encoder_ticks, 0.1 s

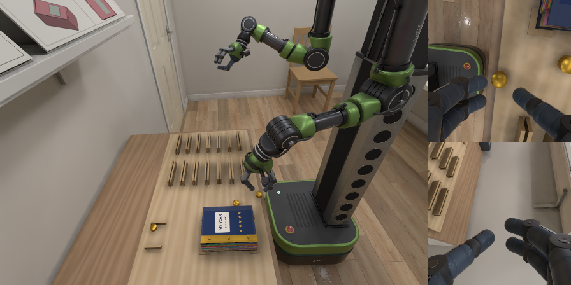R joints 23 -10 127 35 -99 -56, 501 -193 1127, 70 68 -21, 15 15 98, 11, tips 0 -14 145, 12 14 147, -12 14 147. L joints 19 -17 106 13 -55 158, 391 306 857, -7 0 -100, 100 0 -7, 27, tips 0 23 145, 12 -22 147, -12 -21 146. Torso joints 754. Base. Camera 505 800 1452, 4 -79 -62, -100 0 -7
2306,1939,3492,2444,926,1414,11,0,-14,145,12,14,147,-12,14,147,2260,1855,3258,2198,1418,3840,27,0,23,145,12,-22,147,-12,-21,146,754,0,0,2048

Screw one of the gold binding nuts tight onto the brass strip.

2306,1939,3492,2444,926,1414,11,0,-14,145,12,14,147,-12,13,147,2260,1855,3251,2199,1425,3838,28,0,24,145,12,-22,147,-12,-22,146,754,0,0,2048
